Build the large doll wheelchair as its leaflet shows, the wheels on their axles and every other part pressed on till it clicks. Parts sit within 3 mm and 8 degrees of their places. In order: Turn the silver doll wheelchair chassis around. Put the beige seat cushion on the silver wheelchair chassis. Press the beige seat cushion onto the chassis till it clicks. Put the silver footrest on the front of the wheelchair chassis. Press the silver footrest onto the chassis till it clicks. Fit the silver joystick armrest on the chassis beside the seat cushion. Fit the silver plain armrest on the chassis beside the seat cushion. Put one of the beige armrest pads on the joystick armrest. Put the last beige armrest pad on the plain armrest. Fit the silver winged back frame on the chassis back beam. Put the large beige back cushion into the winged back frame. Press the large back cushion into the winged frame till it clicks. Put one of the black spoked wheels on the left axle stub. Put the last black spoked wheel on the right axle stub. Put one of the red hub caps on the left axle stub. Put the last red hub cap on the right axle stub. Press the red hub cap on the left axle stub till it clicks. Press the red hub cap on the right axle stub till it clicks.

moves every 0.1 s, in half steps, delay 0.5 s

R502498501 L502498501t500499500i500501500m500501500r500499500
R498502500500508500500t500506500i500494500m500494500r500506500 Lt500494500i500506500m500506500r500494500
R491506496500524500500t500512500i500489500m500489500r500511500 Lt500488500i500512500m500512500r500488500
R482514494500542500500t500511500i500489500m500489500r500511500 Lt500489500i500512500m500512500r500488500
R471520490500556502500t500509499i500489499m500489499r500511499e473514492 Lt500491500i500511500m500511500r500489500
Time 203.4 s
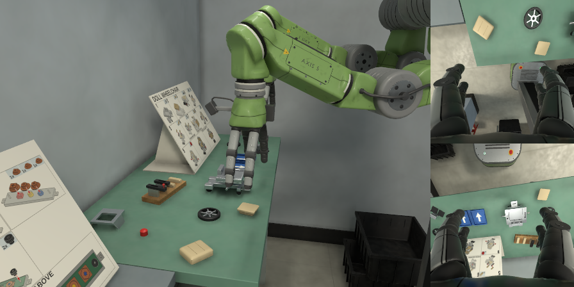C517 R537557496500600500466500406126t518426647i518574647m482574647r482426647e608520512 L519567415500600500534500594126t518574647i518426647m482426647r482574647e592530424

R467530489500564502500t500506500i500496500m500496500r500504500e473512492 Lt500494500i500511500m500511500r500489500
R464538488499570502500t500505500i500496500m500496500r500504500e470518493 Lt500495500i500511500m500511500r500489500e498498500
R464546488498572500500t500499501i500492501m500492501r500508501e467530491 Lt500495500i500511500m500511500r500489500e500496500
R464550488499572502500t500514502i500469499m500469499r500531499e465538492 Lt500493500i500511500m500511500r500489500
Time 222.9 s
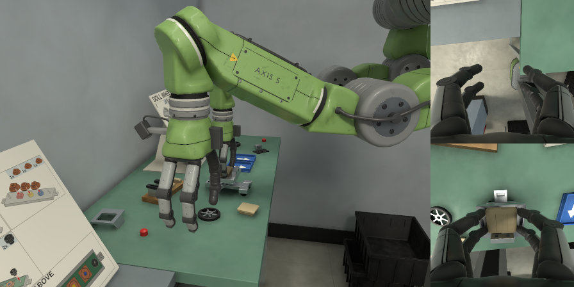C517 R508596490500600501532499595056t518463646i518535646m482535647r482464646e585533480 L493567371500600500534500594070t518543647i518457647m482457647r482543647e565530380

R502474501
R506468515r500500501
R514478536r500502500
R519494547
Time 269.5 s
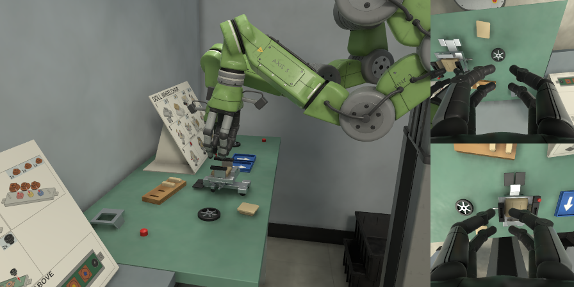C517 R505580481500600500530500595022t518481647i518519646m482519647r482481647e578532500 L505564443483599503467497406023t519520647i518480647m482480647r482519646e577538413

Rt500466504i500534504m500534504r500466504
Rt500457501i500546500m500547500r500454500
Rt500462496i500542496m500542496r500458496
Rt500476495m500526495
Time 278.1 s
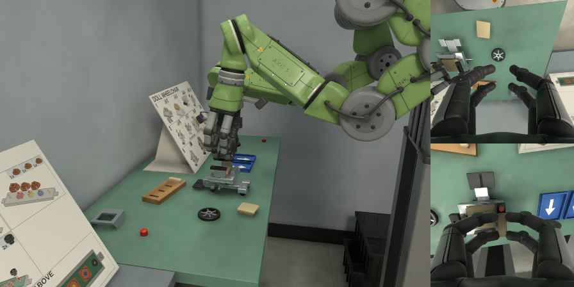C517 R510592499502600507532493595010t518487630i518513629m482513630r482487630e585539505 L505564443483599503467497406023t519520647i518480647m482480647r482519646e577538413

hold
R502500501
R504500501
hold
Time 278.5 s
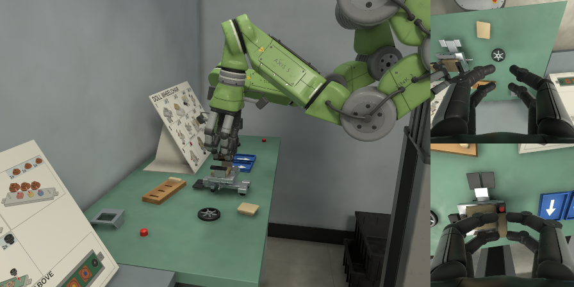C517 R510593499501600507532493595010t518487629i518513629m482514629r482488629e585539505 L505564443483599503467497406023t519520647i518480647m482480647r482519646e577538413

hold
Rt500508495i500486492m500485492r500515491
R504500499t500503498i500494497m500494497r500506497
Rt500499500i500500501m500500501r500500501
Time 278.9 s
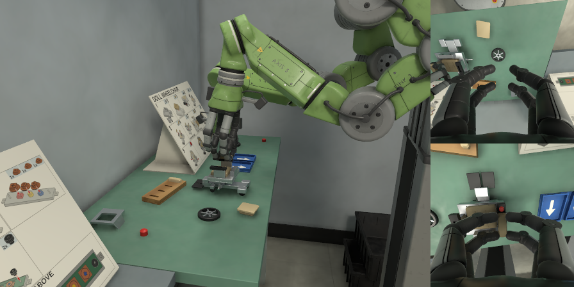C517 R510592499501600507532493595010t518487630i518513629m482513630r482487630e585539505 L505564443483599503467497406023t519520647i518480647m482480647r482519646e577538413

Ri500501500m500501500r500499500
Rt500498500i500502500m500502500r500498500
Rt500498500i500503500m500503500r500498500
Rt500495500i500505500m500505500r500495500
Ri500506501m500506501r500495500
R502498501500500500500i500503501m500503501
hold
R502496500
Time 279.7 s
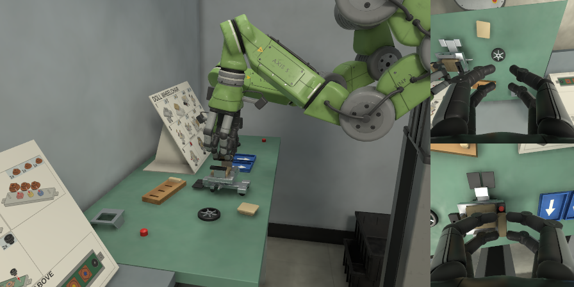C517 R510592499501600507532493595013t518485630i518514630m482515630r482486631e585539505 L505564443483599503467497406023t519520647i518480647m482480647r482519646e577538413

R500482498
R493462497t500500501
R471448499500502500500
R444446497498506500500
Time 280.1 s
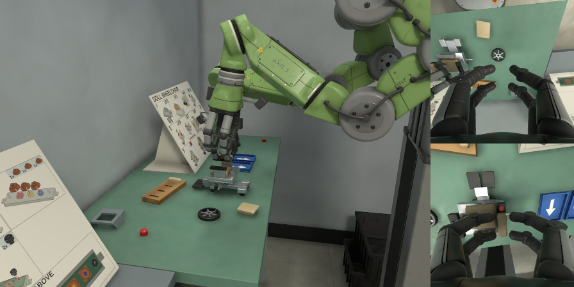C517 R511592500502600507532493595023t518481630i518519630m482520631r482481631e585539505 L505564443483599503467497406023t519520647i518480647m482480647r482519646e577538413

R415466495496508501500
R396494495494510501500
R390526497494510501500
R397550497495510503500
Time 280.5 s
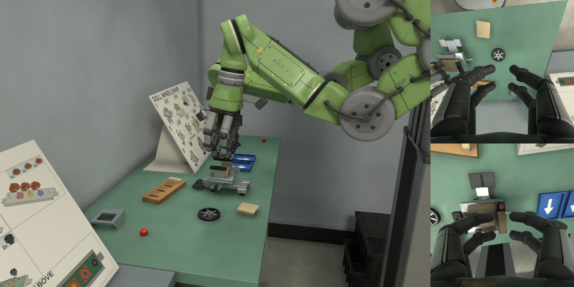C517 R509588499502600507532493595023t518480631i518519631m482520631r482480631e582536504 L505564443483599503467497406023t519520647i518480647m482480647r482519646e577538413

R417568497495508505500
R436572496495506505500
R456564498497504505500
R471546500497504505500
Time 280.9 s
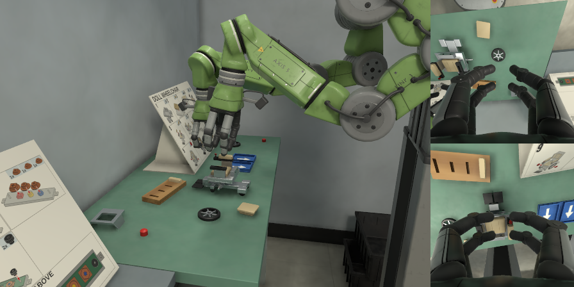C517 R491583498502600504538496593023t518480631i518519631m482520631r482480631e562531503 L505564443483599503467497406023t519520647i518480647m482480647r482519646e577538413

R488526501
R496510501
hold
hold
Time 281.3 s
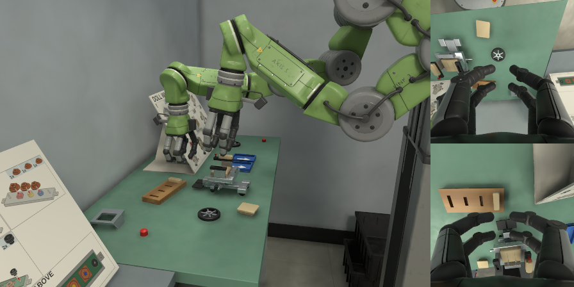C517 R475595498503600501542498591023t518480631i518519631m482520631r482480631e551532503 L505564443483599503467497406023t519520647i518480647m482480647r482519646e577538413

R500518500501500504500
R498534500501498504500
R500540500
R500532500
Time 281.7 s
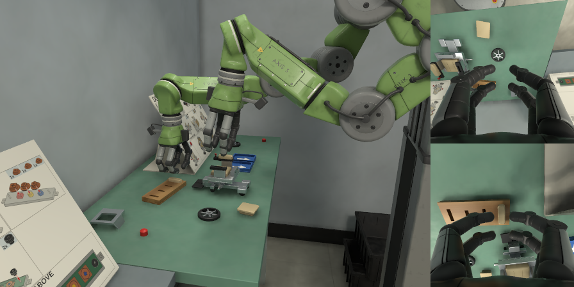C517 R471601497502600500544499590023t518480631i518519631m482520631r482480631e547532503 L505564443483599503467497406023t519520647i518480647m482480647r482519646e577538413

R502526500
R502518501
R502510501
hold
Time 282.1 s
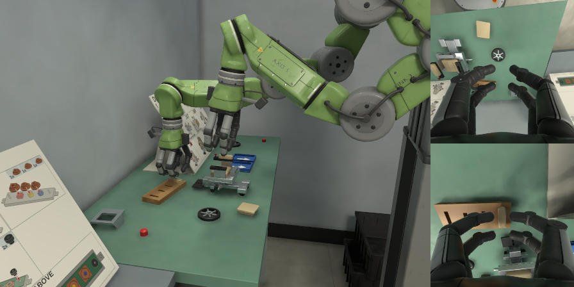C517 R471606497500600500543500590023t518480631i518519631m482520631r482480631e547534503 L505564443483599503467497406023t519520647i518480647m482480647r482519646e577538413

hold
Ri500501500
Rt500503500i500497500m500497500r500503500
Rt500505500i500495500m500495500r500505500
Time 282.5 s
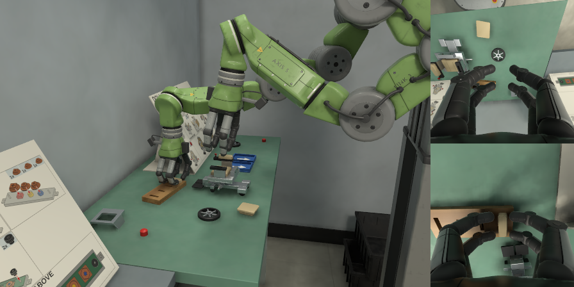C517 R470611497500600500543500590023t518481631i518519631m482520631r482480631e547535503 L505564443483599503467497406023t519520647i518480647m482480647r482519646e577538413

hold
R504502501t500504500i500495500m500495500r500505500
Rt500503500i500495500m500495500r500505500
Rt500499500i500500501m500498500
Rt500502498i500494497m500494497r500506497
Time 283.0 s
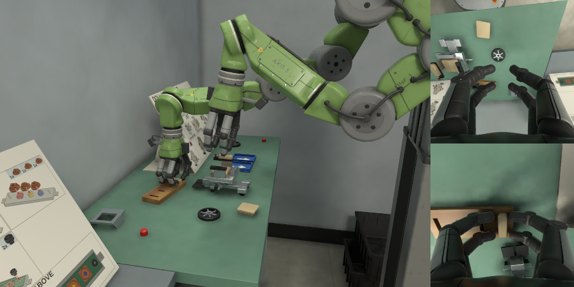C517 R470611497500600500543500590020t518482631i518518631m482518630r482482630e546535503 L505564443483599503467497406023t519520647i518480647m482480647r482519646e577538413

Rt500506495i500488492m500488492r500512492
R504500501t500511493i500482489m500483489r500517489 L498500500
R502488500t500510494i500484490 L476498503498508500500
R502474500m500484491 L448496508498516499500
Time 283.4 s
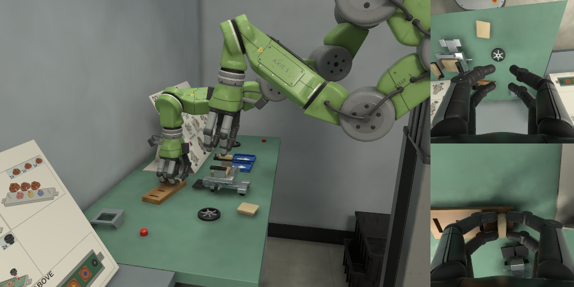C517 R470611497499600500543500590012t518486631i518514631m482514631r482486631e547535503 L505564443483599503467497406023t519520647i518480647m482480647r482519646e577538413

R506460499 L417492513495524497500
R515448494 L394494514493532497500
R532426486500496500500 L380496515494540499500
R550410476500494498500e522498497 L376504512494544499500e385484535
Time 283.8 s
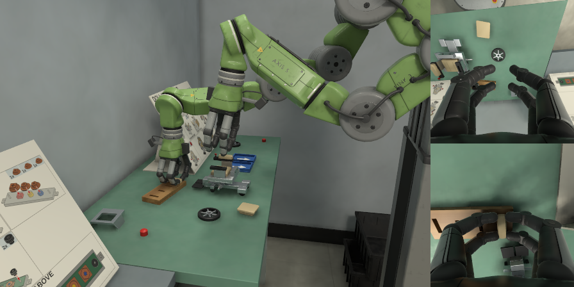C517 R471611497500600500543500590010t518486629i518512629m482513629r482487629e547535503 L505564443483599503467497406023t519520647i518480647m482480647r482519646e577538413

R570406465500492498500e519500494 L377514510493550497500e388480530
R585416458500490498500e525502492 L381522507493554497500e389488526
R600438452500488500500 L382534505496560499500
R604462451500488500500 L384544502496564499500
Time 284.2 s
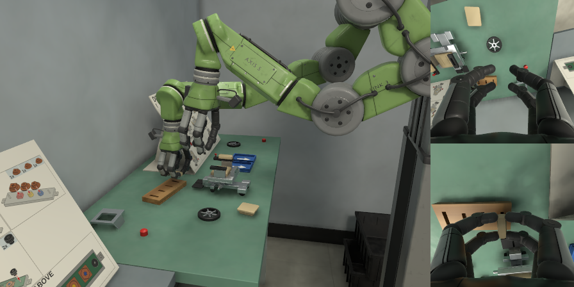C517 R472602497499600500543500590010t518487629i518512630m482513629r482487629e551535503 L486564446487599502449495414023t519520647i518480647m482480647r482519646e556536421

R593498458501490496500 L390556497495570497500
R572526467501492494500 L402568492495572497500
R543542480 L427584486496570499500
R522540489 L454590480498566499500
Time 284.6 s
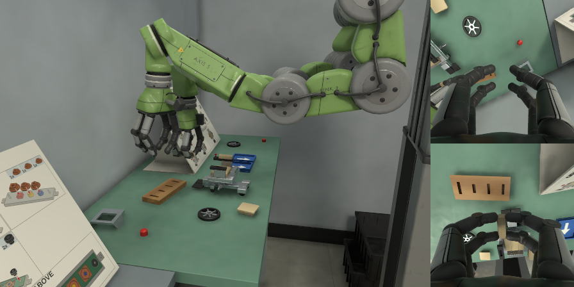C517 R484586491499600500538500593010t518487629i518512630m482513629r482487629e560536501 L463567448492600501425495434023t519520647i518480647m482480647r482519646e538533426

R509524496 L479578480498552500500
Re509468502 L492552485499534502500
R504498501 L503528493499518502500
hold
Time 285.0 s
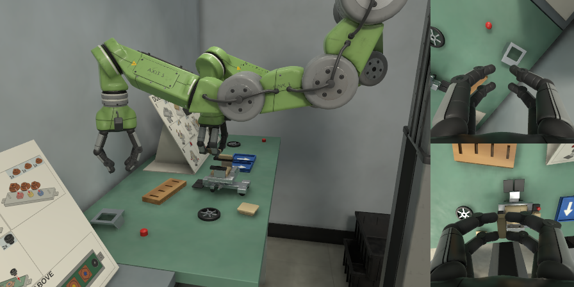C517 R503585482499600500531500595010t518487629i518512630m482513629r482487629e577541500 L439581447499600501402499482023t519520647i518480647m482480647r482519646e513531429

Re505474503
Re505474503
hold
hold
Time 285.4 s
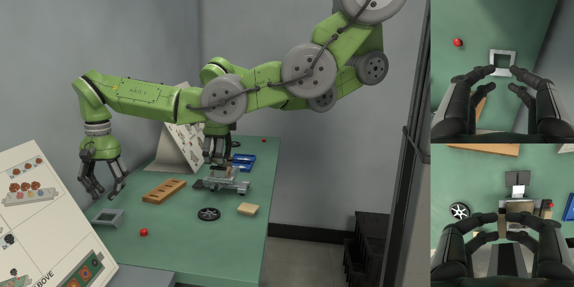C517 R504589481500600500530500595010t518487629i518512630m482513629r482487629e578542500 L434595443501600500401501515023t519520647i518480647m482480647r482519646e510533428

hold
hold
hold
hold
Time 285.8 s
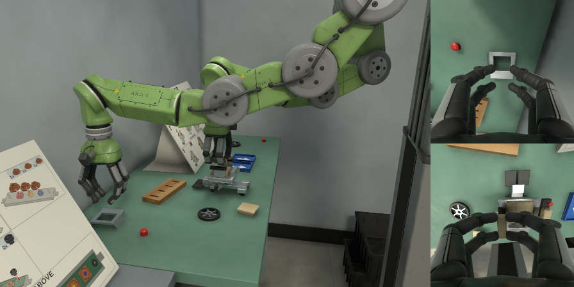C517 R505589481500600500530500595010t518487629i518512630m482513629r482487629e578539500 L434596443500600500401500516023t519520647i518480647m482480647r482519646e510534428

L502496501
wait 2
L504498501
hold
R502502501 Lt500506500i500495500m500494500r500506501
R500506502 Lt500511500i500489500m500489500r500511501
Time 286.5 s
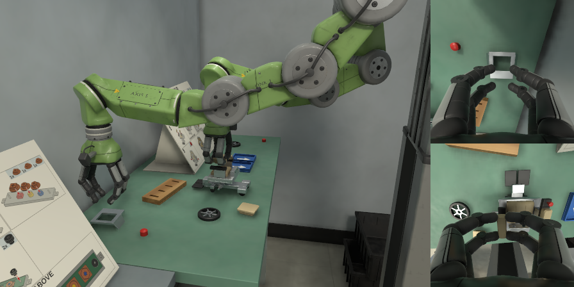C517 R505589481500600500530500595010t518487629i518512630m482513629r482487629e578539500 L434596443500600500401500516023t519520647i518480647m482480647r482519646e510534428

R499508502 Lt500516500i500484500m500484499r500516500
R499510502 Lt500517500i500482500m500482500r500518500
R500512502 Lt500514500i500485500m500485500r500516500
R502510501 Li500490500m500490500
R502510501500502502500
R504512501
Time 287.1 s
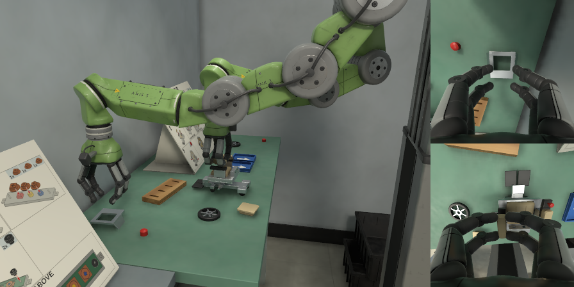C517 R504590481500600500530500595010t518487629i518512630m482513629r482487629e578540500 L434596443500600500401500516042t519530647i518471647m482471647r482528647e510534428

R504512499t500509495m500484490
R504516501
R504520501
R505524503
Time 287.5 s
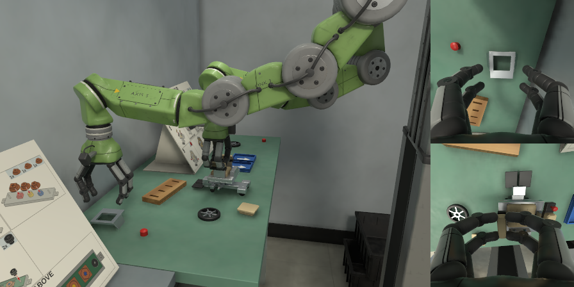C517 R504593481500600500531500595010t518487629i518512630m482513629r482487629e578541500 L434596443500600500401500516070t519543647i518457647m482457647r482543647e510534428

R500500502500500500500
R503498505
hold
hold
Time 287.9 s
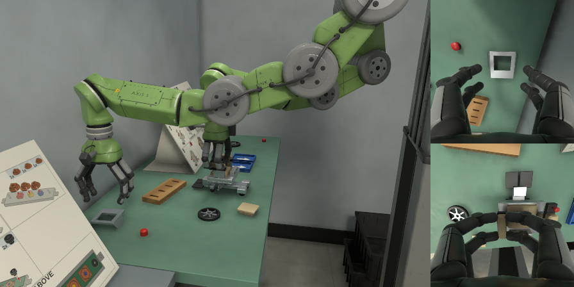C517 R504593481499600500531500595010t518487629i518512629m482513629r482487629e578541500 L435595443500600500401500516071t519544647i518457647m482456647r482544647e510534428

hold
hold
hold
Rt500507496i500487493m500487493r500513493
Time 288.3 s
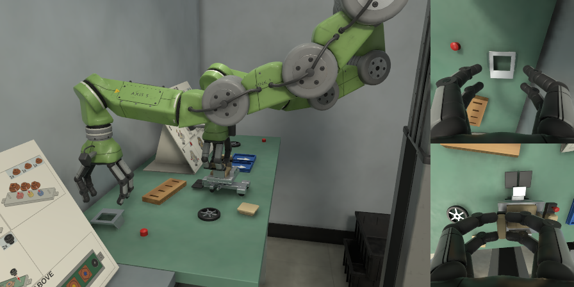C517 R504593481499600500531500595009t518487629i518512629m482513629r482487629e578541500 L434596443500600500401500516071t519544647i518457647m482456647r482544647e510534428

R504500501500500498500t500503499i500495498m500495498r500506498
Rt500499500i500500501m500500501r500500501
Ri500501500m500501500r500499500
Rt500498500i500502500m500502500r500498500
Rt500498499i500503499m500502499r500498499
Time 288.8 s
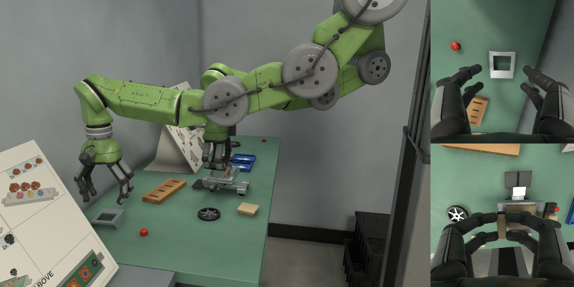C517 R504593481499600500531500595009t518487629i518512629m482513629r482487629e579541500 L434596443500600500401500516071t519544647i518457647m482456647r482544647e510534428

Rt500496500i500504500m500504500r500497500
Rt500496500m500503500r500497500
Rt500498500
Rt500499501i500502501m500501501
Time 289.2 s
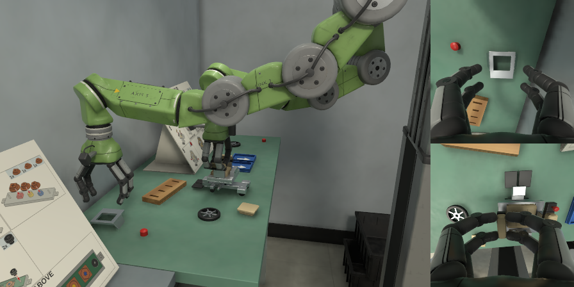C517 R504593481500600500531500595012t518485629i518513630m482514630r482485630e578541500 L434596443500600500401500516071t519544647i518457647m482456647r482544647e510534428

R502496501i500502501m500501501r500499501
R502484501i500502501m500502501
R502470501r500499501
R502458500
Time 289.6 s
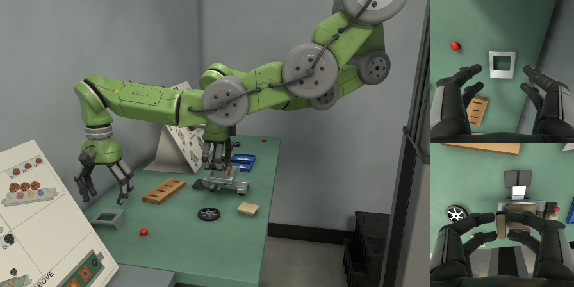C517 R504593481500600500531500595019t518482629i518516629m482517629r482483629e578541500 L434596443500600500401500516071t519544647i518457647m482456647r482544647e510534428

R502452500
R502456500
R502464501
R502478501
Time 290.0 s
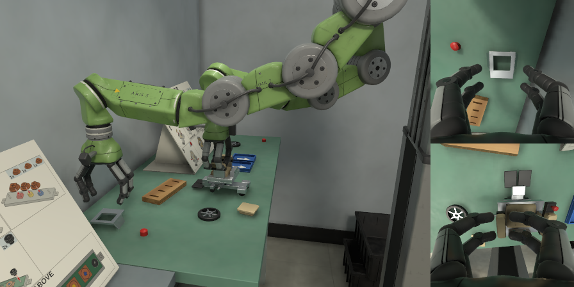C517 R504591481500600500531500595022t518480630i518519630m482519630r482481630e578540500 L434596443500600500401500516071t519544647i518457647m482456647r482544647e510534428

hold
hold
hold
Rt500498502i500502502m500502502r500498502
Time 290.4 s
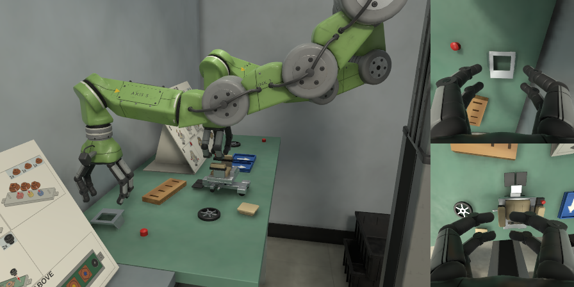C517 R504583481500600500531500595022t518480630i518519630m482519630r482481631e578537500 L434596443500600500401500516071t519544647i518457647m482456647r482544647e510534428

Rt500488510i500512510m500512510r500488510
Rt500469517i500532517m500531517r500469517
Rt500457515i500547514m500546514r500454514
Rt500460506i500542506m500542506r500458506
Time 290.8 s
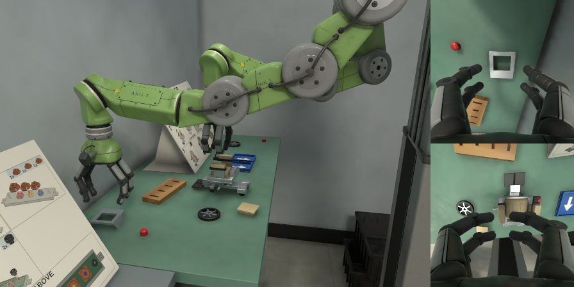C517 R504581481500600500531500595022t518480630i518519630m482519630r482481631e577535500 L434596443500600500401500516071t519544647i518457647m482456647r482544647e510534428

Rt500474499i500527499m500527499r500473499
Rt500488498m500512498
hold
Ri500501500
hold
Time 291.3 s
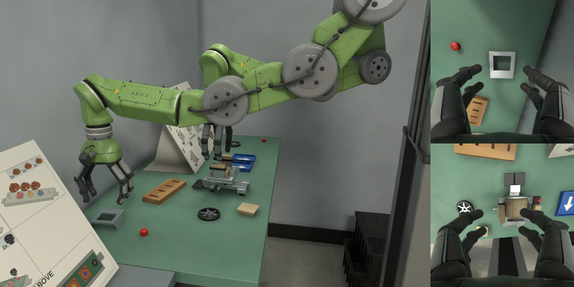C517 R504581481500600500531500595079t519452647i518547647m482547647r482453647e577535500 L434596443500600500401500516071t519544647i518457647m482456647r482544647e510534428

Rt500509500i500494500m500494500r500505500 L504508501
Rt500513500i500489500m500488500r500511500 L504528499
Rt500512500i500488500m500488500r500512500 L504542499
Rt500508500i500489500m500488500r500511500 L502546500
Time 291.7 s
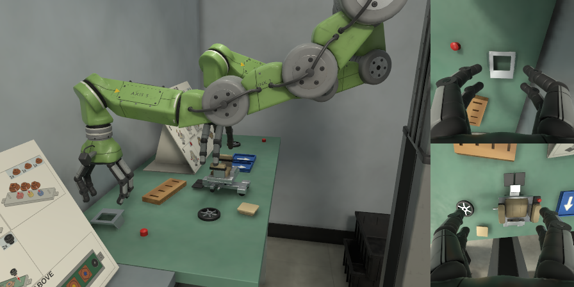C517 R504581481500600500531500595126t519426646i518574646m482574646r482427646e577535500 L434596443500600500401500516071t519544647i518457647m482456647r482544647e510534428

Rt500506500i500489500m500488500r500511500 L502540500
Ri500489500m500488500r500512500 L502530501
Rt500505500i500489500m500488500r500512500 L504518501
Rt500506500i500489500m500488500r500512500
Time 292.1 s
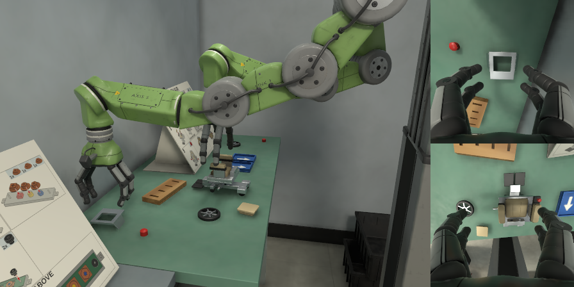C517 R504581481500600500531500595118t519434647i518568647m482568647r482432647e577535500 L435598443500600500401500516071t519544647i518456647m482456647r482544647e510534428

Rt500507500i500489500m500488500r500512500
Rt500508500i500488500m500488500r500512500
Rt500509500i500488500m500488500r500512500
Rt500509500i500488500m500488500r500512500
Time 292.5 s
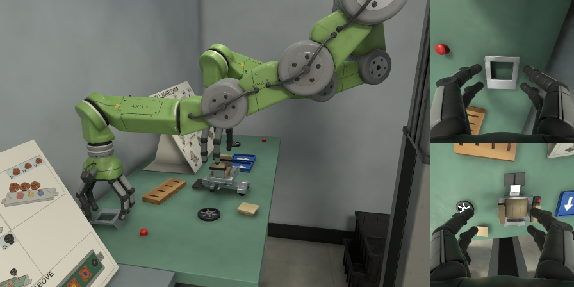C517 R504581481500600500531500595095t519443647i518554647m482553647r482446647e577535500 L434607443500600500401501516071t519544647i518456647m482456647r482544647e509535428

Rt500509500i500488500m500488500r500512500
Rt500510500i500488500m500488500r500512500
Rt500512500i500487500m500488500r500512500
Rt500512500i500487500m500489500r500512500
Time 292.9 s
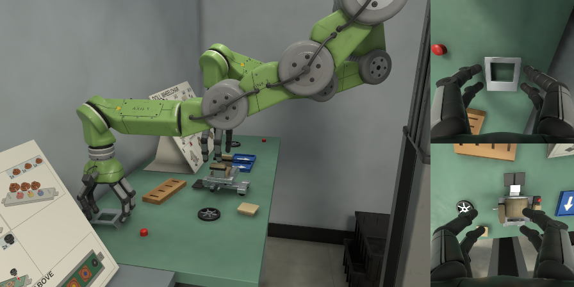C517 R504581481500600500531500595071t519452647i518540647m482538647r482462647e577535500 L435608443500600500401500516071t519544647i518456647m482456647r482544647e510536428

Rt500513500i500494500m500495500r500506500
Rt500513500i500494500m500495500r500505500
Rt500507499i500498499m500498499r500502499
Rt500505498i500489497m500489497r500510497
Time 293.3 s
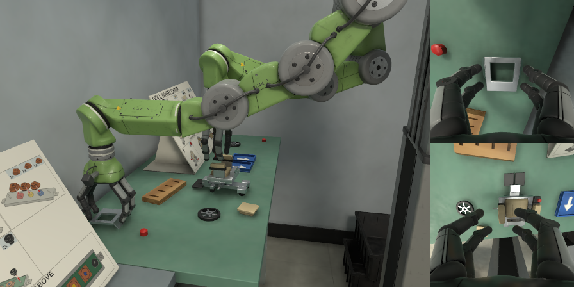C517 R504581481500600500531500595049t519463647i518527647m482526647r482474647e577535500 L434608443500600500401500516071t519544647i518456647m482456647r482544647e510536428

Rt500503500i500499500m500499500r500501500 Lt500498500i500502500m500502500r500498500
Rt500504499i500494498m500495498r500505498 Lt500492500i500508500m500508500r500493500
Rt500512496i500485493m500486494r500515493 Lt500488500i500512500m500512500r500488500
Rt500502501i500503501m500503501r500497501 Lt500493500i500507500m500507500r500493500
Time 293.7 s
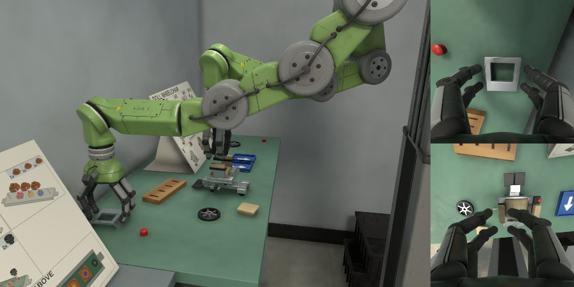C517 R504581481500600500531500595020t519480647i518516647m482516647r482484647e577535500 L435608443500600500401500516071t519544647i518456647m482456647r482544647e510536428

Rt500499502 Lt500490498i500515497m500514497r500486497
Lt500475493i500537488m500535489r500466489
Lt500461484i500554474m500552475r500449475
Rt500499500 Lt500460483i500555472m500553473r500448474
